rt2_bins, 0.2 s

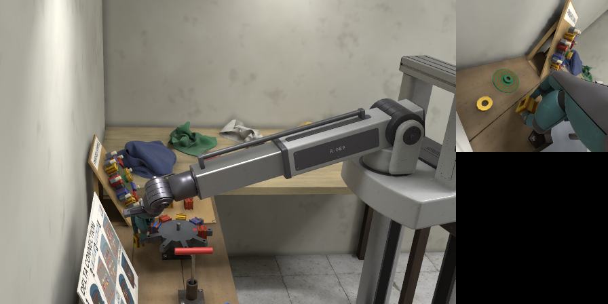R 748 -206 73, 0 0 -100, 8 -100 0, 7, tips 15 29 122, 15 70 123, 7 32 70, -8 28 64, -17 31 56. Base. Camera 1131 1182 986, -39 -83 -40, -91 40 7

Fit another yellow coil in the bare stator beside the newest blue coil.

0 124 128 128 126 127 130 255 128 128 128 128 128 128 128 128 128 128 128 128 128 128 128 128 128 128
